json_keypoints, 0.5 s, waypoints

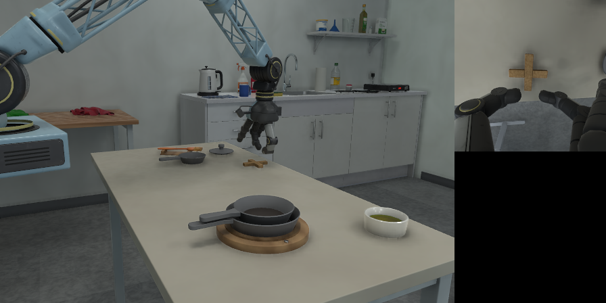R 834 1 49, 2 6 -100, 26 96 6, 31, tips 0 -28 158, 30 125 156, 0 26 160, -30 124 157. Camera -24 -959 336, 58 78 -22, 81 -59 1
{"arm": {"points": [831.5, -5.4, 168.9, 827.3, -23.0, 47.6, 840.5, 25.9, 50.6], "thumb": [0.0, -28.3, 157.9], "index": [30.3, 125.4, 156.3], "middle": [0.0, 25.7, 159.8], "ring": [-30.3, 124.2, 157.4]}}

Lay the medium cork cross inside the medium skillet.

{"arm": {"points": [831.1, -6.7, 128.3, 826.9, -24.2, 7.0, 840.0, 24.4, 10.0], "thumb": [0.0, -27.7, 158.0], "index": [30.3, 125.6, 156.7], "middle": [0.0, 25.9, 159.8], "ring": [-30.3, 124.7, 157.3]}}
